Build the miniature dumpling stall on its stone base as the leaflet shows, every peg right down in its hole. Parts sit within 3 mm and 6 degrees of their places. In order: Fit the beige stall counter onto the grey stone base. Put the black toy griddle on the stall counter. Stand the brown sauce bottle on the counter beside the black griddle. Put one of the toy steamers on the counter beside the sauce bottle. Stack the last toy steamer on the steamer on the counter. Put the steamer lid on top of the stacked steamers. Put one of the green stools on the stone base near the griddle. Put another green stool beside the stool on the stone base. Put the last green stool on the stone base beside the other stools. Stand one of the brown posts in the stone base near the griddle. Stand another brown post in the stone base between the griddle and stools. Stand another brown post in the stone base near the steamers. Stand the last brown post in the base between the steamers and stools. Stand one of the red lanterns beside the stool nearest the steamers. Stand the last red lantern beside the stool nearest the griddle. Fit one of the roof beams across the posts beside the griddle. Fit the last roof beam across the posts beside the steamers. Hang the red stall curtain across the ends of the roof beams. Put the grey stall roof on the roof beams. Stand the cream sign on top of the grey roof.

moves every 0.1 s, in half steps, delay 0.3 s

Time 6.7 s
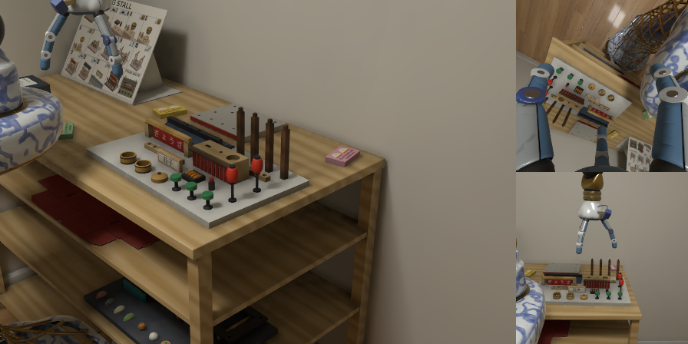C526 R421580540500600501429500570142t500418647i571541647m429541647e343495546

hold
hold
hold
R506496510t500505500i495497500m505497500
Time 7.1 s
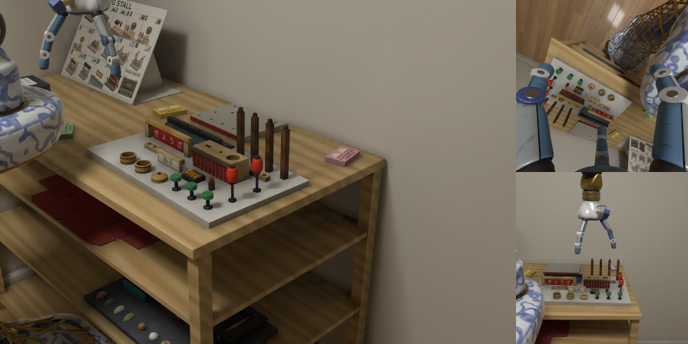C526 R420580541500600501430500571142t500418647i571541647m429541647e342495548

R512494524t500511500i491495500m509495500
R524504549500502500500t500511500i490494500m510494500
R536518569500506500500t500509499i491495499m509495499
R543528581500514500500t500507500i491495500m509495500
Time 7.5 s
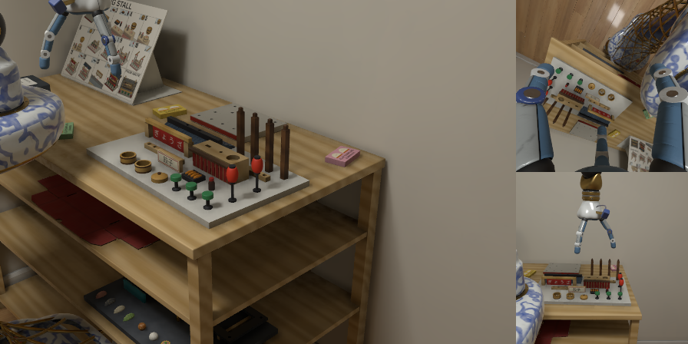C526 R421580541500600501430500571142t500419647i569540647m431540647e343494548

R545534587501522498500t500505500i491495500m509495500
R545538587501528498500t500506500i496498500m504498500
R543538586501534498500t500507500i496498500m504498500
R543540586501536498500t500499500i496498500m504498500
